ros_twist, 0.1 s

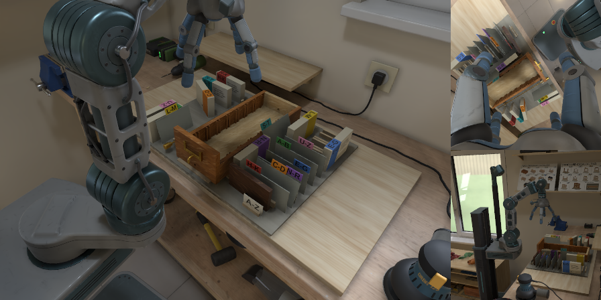R 413 -151 333, 0 0 -100, 0 100 0, 160, tips 0 -93 158, 93 0 158, 0 93 158, -93 0 158. Base. Camera -71 -493 604, 63 41 -65, 56 -83 2

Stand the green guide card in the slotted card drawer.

twist: {linear: {x: -0.001, y: 0.000, z: 0.000}, angular: {x: 0.00, y: 0.00, z: 0.00}}
gripper: {position: 0.160}
thumb: {thumb_x: 0.000, thumb_y: 0.040, thumb_z: 0.020}
index: {index_x: -0.020, index_y: 0.000, index_z: 0.010}
middle: {middle_x: 0.000, middle_y: -0.020, middle_z: 0.010}
ring: {ring_x: 0.020, ring_y: 0.000, ring_z: 0.010}
cmd_vel: {linear: {x: 0.000, y: 0.000}, angular: {z: 0.00}}
